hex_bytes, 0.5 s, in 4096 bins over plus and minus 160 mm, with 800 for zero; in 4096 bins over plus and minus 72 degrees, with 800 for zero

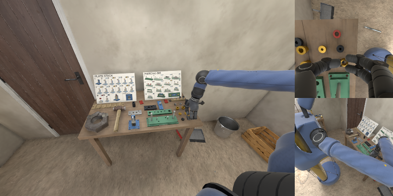R 344 638 558, -1 100 -1, 3 -1 -100, 10, tips 0 -19 158, 15 13 160, -15 14 161. Base. Head -14 38. Camera 1499, 0 62 78, 100 0 0

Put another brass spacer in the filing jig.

59482D3F5800806880FFF800800800800800800800800800800800800800800
